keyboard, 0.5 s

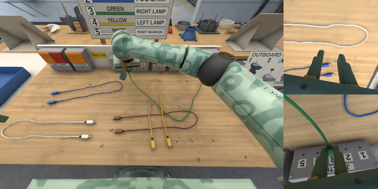R -71 348 431, -5 87 49, -99 0 -12, 13. L -470 302 131, 3 99 15, -98 0 19, 29. Base. Head 0 53. Camera 428, 0 80 60, 100 0 0

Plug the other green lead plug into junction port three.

R> f29 w9 e6 x13
